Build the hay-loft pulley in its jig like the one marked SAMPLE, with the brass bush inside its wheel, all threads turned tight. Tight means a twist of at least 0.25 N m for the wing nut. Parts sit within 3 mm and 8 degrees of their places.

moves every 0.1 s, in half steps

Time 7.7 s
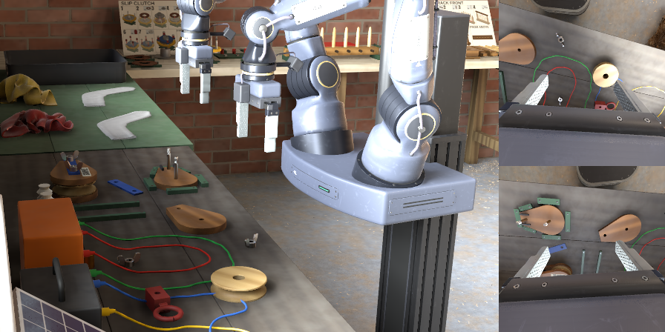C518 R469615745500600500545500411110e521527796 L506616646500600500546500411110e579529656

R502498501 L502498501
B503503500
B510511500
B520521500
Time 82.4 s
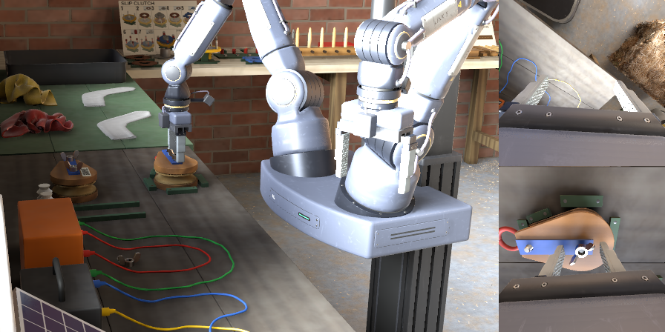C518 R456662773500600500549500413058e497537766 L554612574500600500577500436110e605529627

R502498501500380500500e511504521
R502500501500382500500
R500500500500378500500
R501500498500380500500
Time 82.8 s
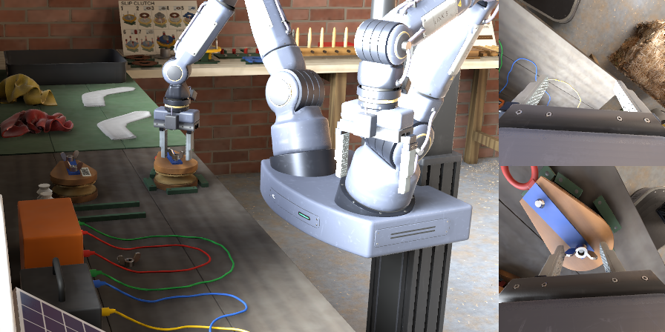C518 R456662773500600500599500484058e499538770 L554612574500600500577500436110e605528627

R503498499500380500500
R503500499500378500500
R500500500500380500500e514510523
R500500500500388500460
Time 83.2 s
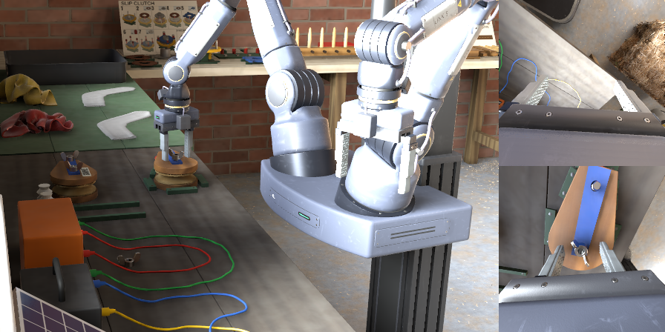C518 R456662773500600500575500567058e501540774 L554612574500600500577500436110e605529627

R502498501500428500460
R502498501500474500460
hold
R500500500499500502460
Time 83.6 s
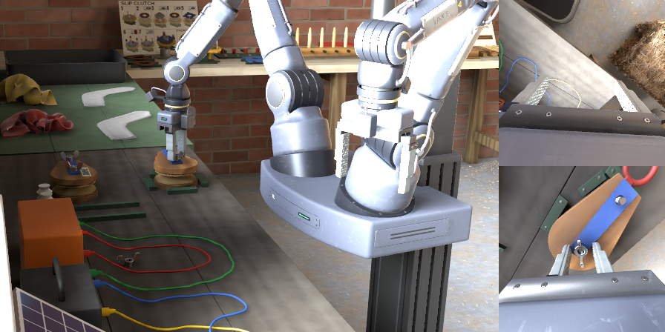C518 R456662774500600500550500587028e502540775 L554612574500600500577500436110e605529627

R501500498499500502472
hold
hold
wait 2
R502500501500550500500
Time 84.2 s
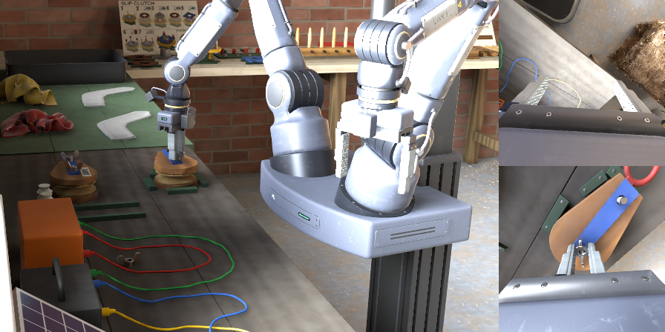C518 R456662773500600500550500587020e502540775 L554612574500600500577500436110e605529627

R502500501500600500500
R502500501500620500500
R502500501500622500500
R502500501500624500500
